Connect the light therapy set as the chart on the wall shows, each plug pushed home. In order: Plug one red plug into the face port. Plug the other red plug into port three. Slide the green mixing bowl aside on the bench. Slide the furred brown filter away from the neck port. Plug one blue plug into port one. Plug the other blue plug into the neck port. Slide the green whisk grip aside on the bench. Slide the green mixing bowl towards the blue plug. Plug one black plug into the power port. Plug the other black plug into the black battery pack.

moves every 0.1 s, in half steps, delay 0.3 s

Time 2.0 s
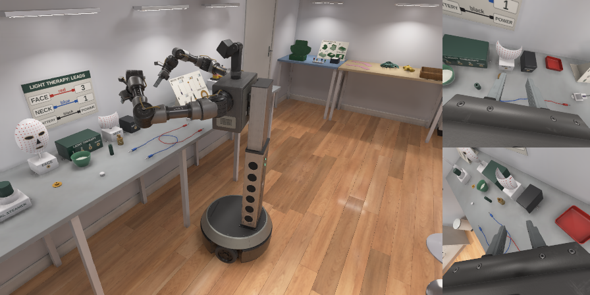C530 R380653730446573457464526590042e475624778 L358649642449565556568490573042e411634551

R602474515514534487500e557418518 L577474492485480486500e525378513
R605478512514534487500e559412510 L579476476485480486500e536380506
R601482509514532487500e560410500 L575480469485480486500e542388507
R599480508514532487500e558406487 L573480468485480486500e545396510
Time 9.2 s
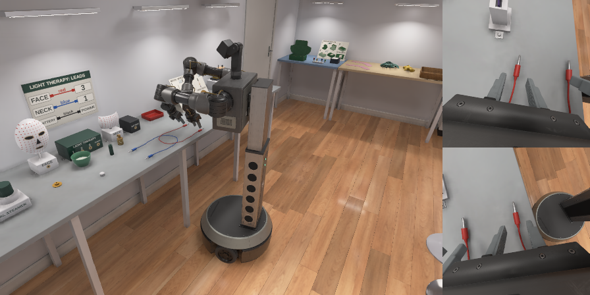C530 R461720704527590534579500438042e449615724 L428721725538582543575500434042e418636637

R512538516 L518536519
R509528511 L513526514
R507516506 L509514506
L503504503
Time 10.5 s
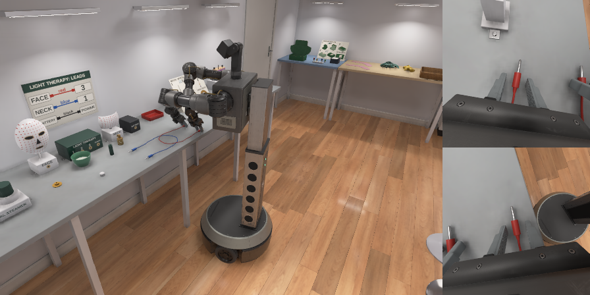C530 R464731708527590534579500438031e448624727 L433731730538582543575500434033e422644643

hold
hold
R500488500 L500488500
R498470499 L500468500
R497448497500498500500e508448502 L495440495
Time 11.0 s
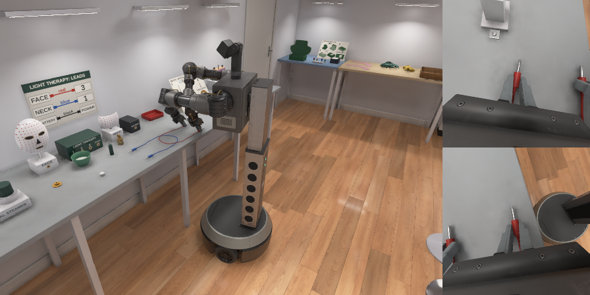C530 R464731708527590534579500438014e448624727 L433731729538582543575500434013e422644643

R494428490498494499500e513430499 L493414488
R491418487496488501500e517424498 L488400484496492499500
R489420487493478502500e520426503 L486400484490482499500
R489430489491470502500e522432504 L486408484485472500500
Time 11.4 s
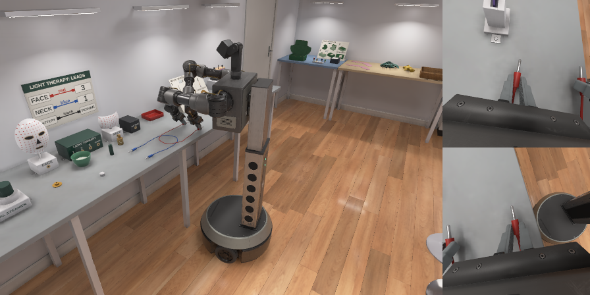C530 R464727708527590534579500438014e449619727 L433726730538582543575500434013e421639642

R490434491489466501500e526434505 L485412486484468500500
R489434489489464501500 L484412483484464500500
R489436489491464502500 L482414481484464500500
R487436488493464502500 L482416474485464502500
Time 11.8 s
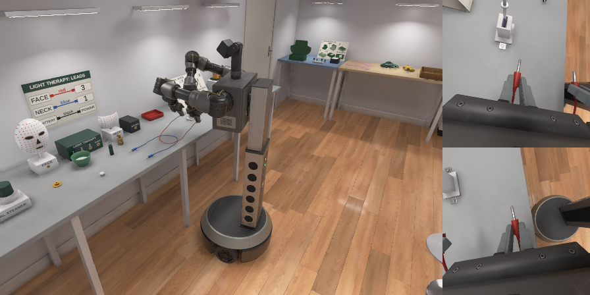C530 R461710706521592534587499451014e453604727 L430705726533584543582497443013e418624636

R486434490493462502500 L479416470485462502500
R488434492493464502500 L479422463487462503500
R485434496495464503500 L479424457489462501500
R484434500495462503500e544442512 L475430446489462501500
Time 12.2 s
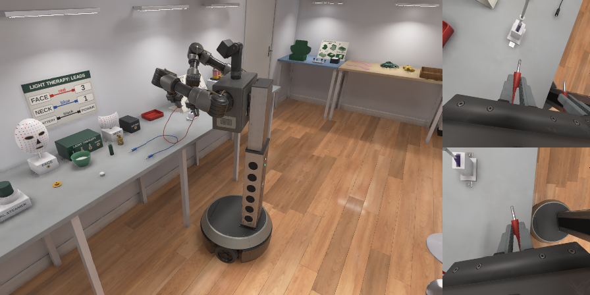C530 R459696703511594532597497475014e459591728 L426687722522589540594492466013e419610632

R482436504497462503500 L475436439491462502500
R479436507497462503500 L473442433491462504500
R478438513499464504500 L474450429491462504500
R474440518499464504500 L472456426493460502500e503458443
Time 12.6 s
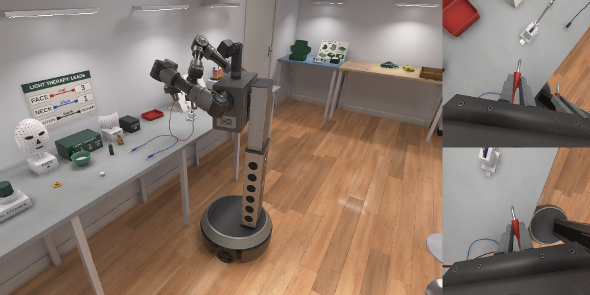C530 R456684702502595530600499497014e467580731 L422673715511592538599492490013e419598625

R473442524499464504500 L471462422495460503500e502462438
R472444528501462504500 L471468417495460505500
R473448532503462505500 L471472415496462505500
R471450538503462505500 L472472414496462505500
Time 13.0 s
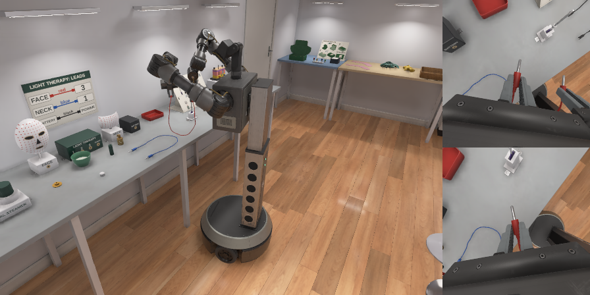C530 R451670705491596527596501527014e476571736 L416661699498594534598495521013e420589614

R470454542503464505500 L472472414499460504500
R468458543504464507500 L473472418500460506500
R467462547504464507500e542492543 L473472418500462506500e521464437
R468464549506464508500 L471472415500462506500e531458438
